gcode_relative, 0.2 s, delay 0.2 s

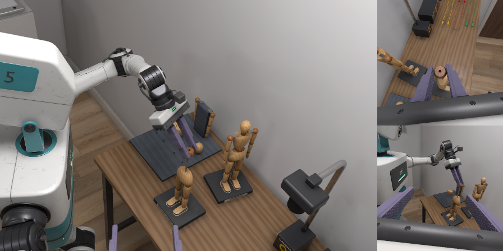R 335 -264 444, 6 98 -21, 100 -6 -3, 128. L 495 70 328, 45 -39 -80, -65 -76 0, 30. Base. Camera 270 -758 1346, 17 67 -73, 99 -13 11

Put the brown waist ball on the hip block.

T2 G91 G1 X0.0 Y-0.1 Z-21.1 A0.0 B0.0 C0.0 S24.8
